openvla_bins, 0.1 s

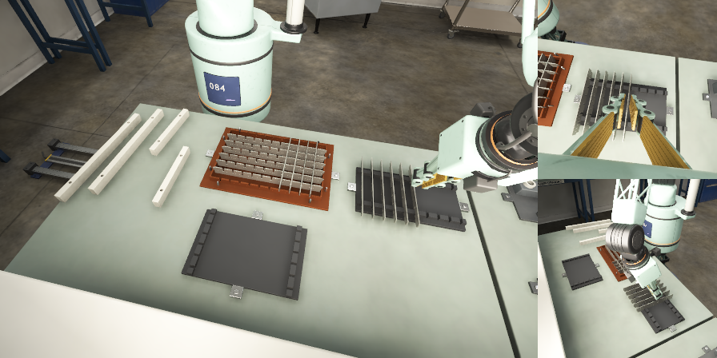R 367 1 637, 5 22 97, 98 19 -9, 13. Camera 581, 3 -61 -79

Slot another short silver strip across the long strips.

128 129 130 128 128 128 19
